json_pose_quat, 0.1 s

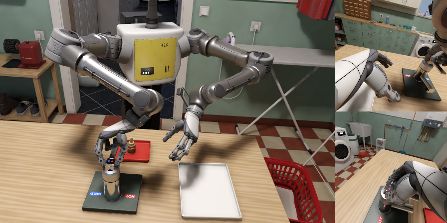R 666 -346 168, 37 -20 -90, -43 -90 3, 22, tips 15 30 134, 26 68 135, 6 68 135, -11 46 60. L 636 -129 154, -5 -70 -71, -100 7 0, 89, tips 10 2 134, 25 -104 136, 7 -104 135, -11 -43 71. Base. Camera 1333 -454 773, -78 35 -52, 37 93 6
{"right": {"position": [0.666, -0.346, 0.168], "rotation": [0.061, 0.953, -0.212, 0.210], "gripper": 0.022, "thumb": [0.015, 0.030, 0.134], "index": [0.026, 0.068, 0.135], "middle": [0.006, 0.068, 0.135], "ring": [-0.011, 0.046, 0.060]}, "left": {"position": [0.636, -0.129, 0.154], "rotation": [0.281, 0.629, -0.677, 0.260], "gripper": 0.089, "thumb": [0.010, 0.002, 0.134], "index": [0.025, -0.104, 0.136], "middle": [0.007, -0.104, 0.135], "ring": [-0.011, -0.043, 0.071]}, "base": [0.000, 0.000, 0.000]}

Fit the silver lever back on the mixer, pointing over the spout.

{"right": {"position": [0.666, -0.347, 0.161], "rotation": [0.061, 0.953, -0.212, 0.208], "gripper": 0.007, "thumb": [0.016, 0.068, 0.118], "index": [0.023, 0.048, 0.127], "middle": [0.006, 0.050, 0.126]}}
